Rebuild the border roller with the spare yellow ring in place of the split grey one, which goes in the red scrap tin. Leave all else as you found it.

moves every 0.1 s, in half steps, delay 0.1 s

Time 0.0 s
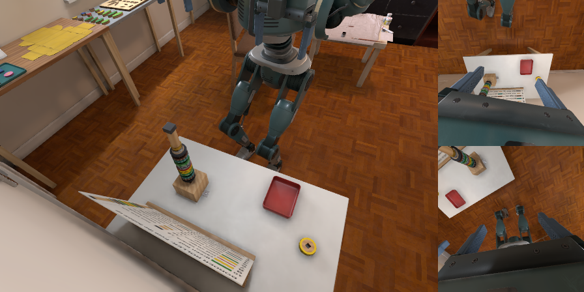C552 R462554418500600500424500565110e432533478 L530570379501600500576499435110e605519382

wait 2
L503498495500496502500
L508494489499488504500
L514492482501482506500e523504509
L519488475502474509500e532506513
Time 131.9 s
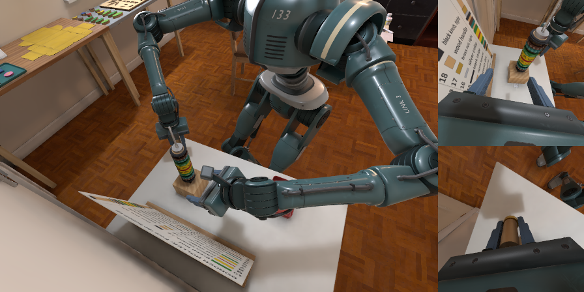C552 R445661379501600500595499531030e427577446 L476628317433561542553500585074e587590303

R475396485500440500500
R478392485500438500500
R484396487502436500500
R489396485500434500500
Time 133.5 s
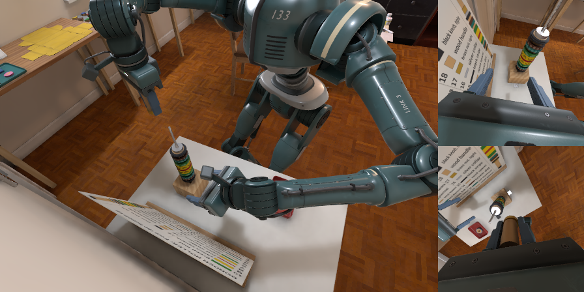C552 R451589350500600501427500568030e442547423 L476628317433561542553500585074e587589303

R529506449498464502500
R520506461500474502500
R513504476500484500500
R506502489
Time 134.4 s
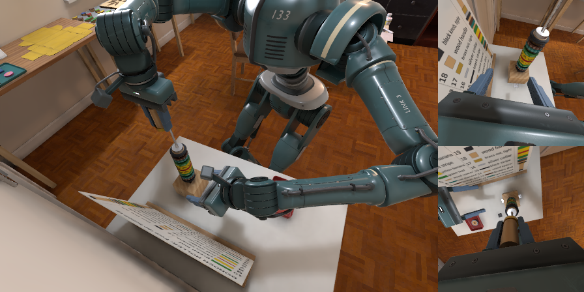C552 R458591338500600500410500544030e451548412 L476628317433561542553500585074e587589303

R507504514
R510508520
R510514520e482496521
R505518513
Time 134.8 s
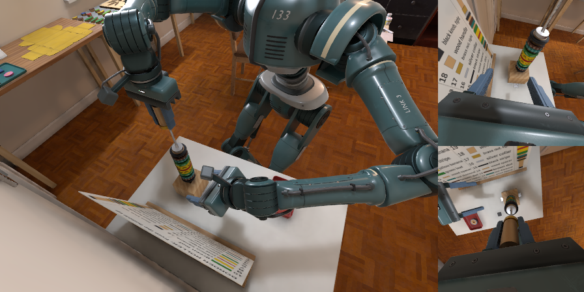C552 R460592341500600500410500544030e449549414 L476628317433561542553500585074e587589303

R501518504
R502518500
R500514500
hold
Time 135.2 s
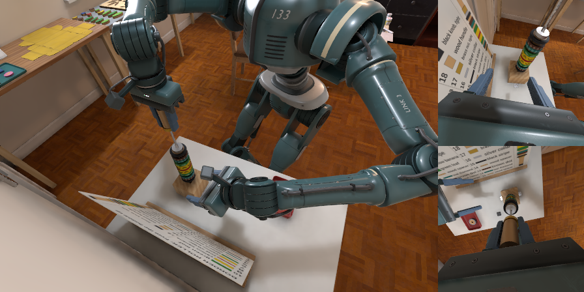C552 R460596342500600500410500544030e447549416 L476628317433561542553500585074e587589303

hold
R500500500
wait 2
R500506500
R500514500
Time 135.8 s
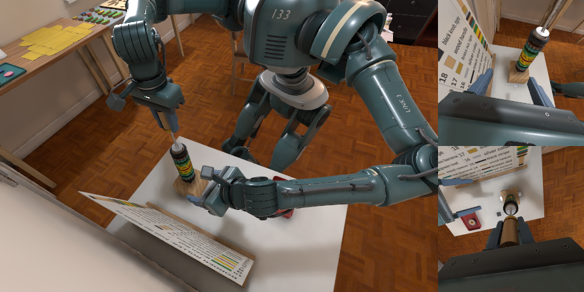C552 R460597342500600500410500544030e447550416 L476628317433561542553500585074e587589303

R500520500
R500524500
R500534500
R500544500
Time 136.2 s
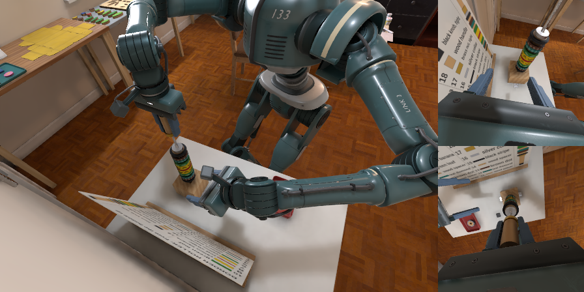C552 R460601342500600500410500544030e446552416 L476628317433561542553500585074e587589303

R500548500
R500548500
R500540500500500500490
R500526500
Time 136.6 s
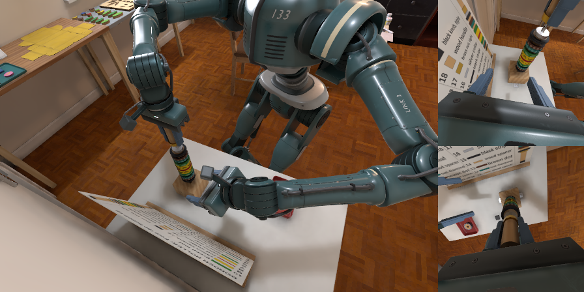C552 R460612342500600500410500544029e445557416 L476628317433561542553500585074e587589303

R500516500
R500514500500506500500
R500508500500546500500
R500508500500588502500
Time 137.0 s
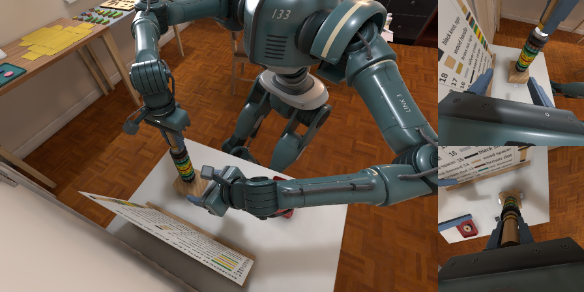C552 R460614342500600500413500549029e444559416 L476628317433561542553500585074e587589303

R500508500500610502500
R498508500500614500500
R498508500500614500500
R498508500500614502500
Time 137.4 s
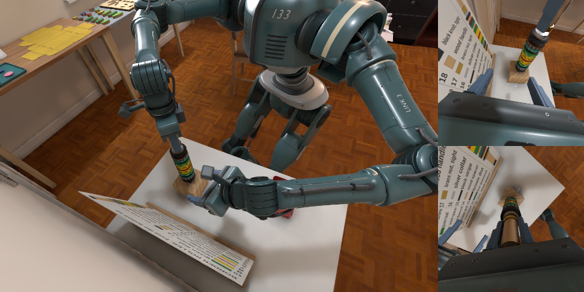C552 R460614342500600500473500596029e444558416 L476628317433561542553500585074e587589303

R498508500500614502500
R498508502500614500500e502488500
R498508502500612500500
R500508500500614502500
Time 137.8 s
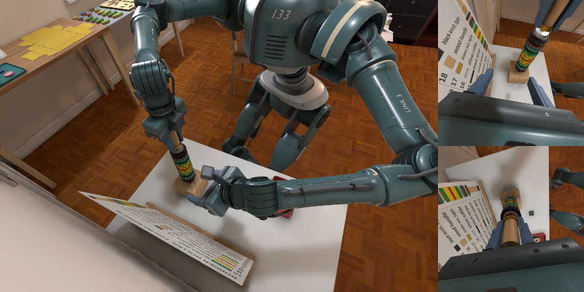C552 R460614342500600500552500585029e445556416 L476628317433561542553500585074e587589303

R500508500500616502500
R498508500500614502500
R498508502500612500500
R498508502500614502500
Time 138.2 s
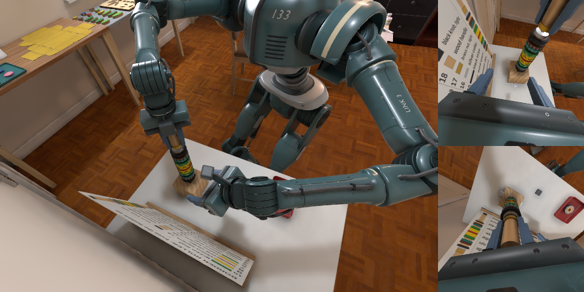C552 R460614342500600500598500519029e445554416 L476628317433561542553500585074e587589303

R498508502500614502500
R498508500500614502500
R498508500502614502500e509484498
R500508500502614502500e508484500
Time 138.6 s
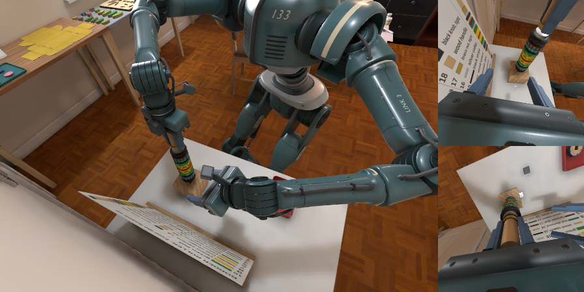C552 R460614342500600500580499440029e446552416 L476628317433561542553500585074e587589303

R500508502500614502500e506484499
R500508502500614502500
R500508500500614500500
R500508500502614500500
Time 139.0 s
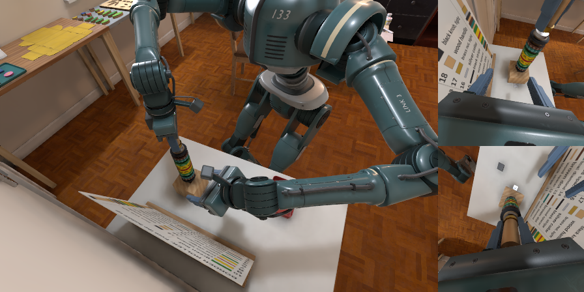C552 R460614342500600499509499400029e447548416 L476628317433561542553500585074e587589303

R500508500500612500500
R500508500500614500500
R500508500500614500500
R500508500500606500500
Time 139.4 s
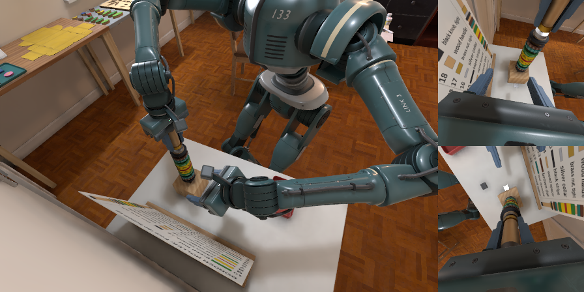C552 R460615342500600500433500426029e449545415 L476628317433561542553500585074e587589303

R500508500500568500500
hold
R500508500500506500500
hold
